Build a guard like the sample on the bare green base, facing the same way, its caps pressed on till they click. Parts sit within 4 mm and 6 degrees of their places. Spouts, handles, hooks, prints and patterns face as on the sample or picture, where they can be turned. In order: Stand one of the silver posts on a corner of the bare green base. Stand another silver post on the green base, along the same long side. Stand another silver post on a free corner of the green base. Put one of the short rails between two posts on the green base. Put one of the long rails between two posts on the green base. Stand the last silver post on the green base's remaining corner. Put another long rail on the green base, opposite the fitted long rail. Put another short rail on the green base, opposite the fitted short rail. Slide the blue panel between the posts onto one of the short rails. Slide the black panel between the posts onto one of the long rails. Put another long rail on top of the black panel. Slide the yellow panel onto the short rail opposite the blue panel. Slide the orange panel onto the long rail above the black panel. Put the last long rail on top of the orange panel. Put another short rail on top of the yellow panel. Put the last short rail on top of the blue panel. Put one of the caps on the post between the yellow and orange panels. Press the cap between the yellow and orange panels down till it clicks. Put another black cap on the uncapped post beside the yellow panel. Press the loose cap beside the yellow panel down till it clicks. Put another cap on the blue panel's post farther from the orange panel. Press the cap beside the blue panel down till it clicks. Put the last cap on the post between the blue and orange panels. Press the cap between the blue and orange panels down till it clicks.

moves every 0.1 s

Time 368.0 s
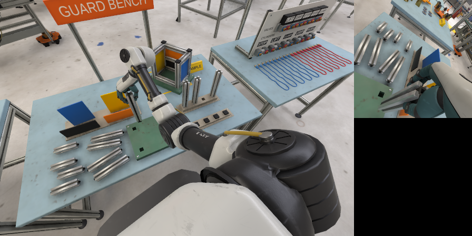C555 R444625366500600500404500472023t515527624i523565626m507565625r490543556l478542551e497602308 E465555

R476501477500489500500
R485505486500493500500
R493510492
R497511496
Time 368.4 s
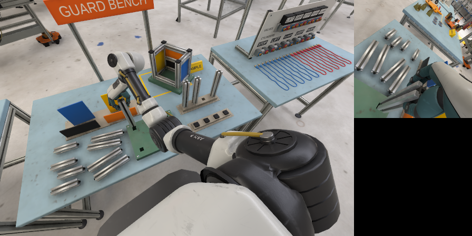C555 R435628358500600501409501458023t515527624i523565626m507565626r490543556l478542551e492600305 E465555

R499509498500500501500
hold
hold
R500497498
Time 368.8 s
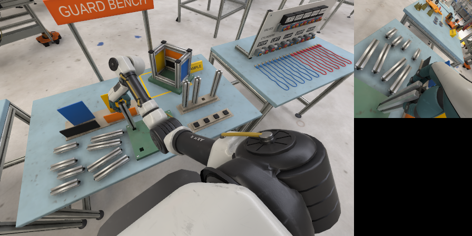C555 R435631358500600500409500458023t515527624i523565626m507565625r490543556l478542551e492601304 E465555

hold
hold
R500500499
R500503498
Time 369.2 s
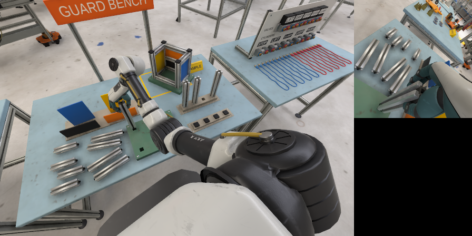C555 R435631358499600500409500458023t515527624i523565626m507565625r490543556l478542551e492601304 E465555

R500506498
R500508498
R500508498500499500500
R501508499
